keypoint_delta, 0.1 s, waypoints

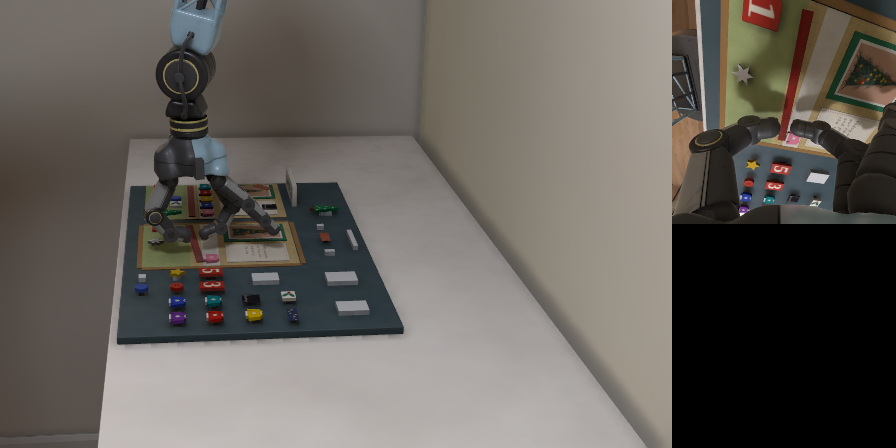R -211 653 1695, 3 100 1, 94 -3 34, 11, tips 0 -17 158, 30 125 157, 0 18 160, -30 125 157. Camera 1542, 1 34 94, 100 -3 0

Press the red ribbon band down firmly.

R499500506508501499492500509t500504500i500500500m500499500r500500500
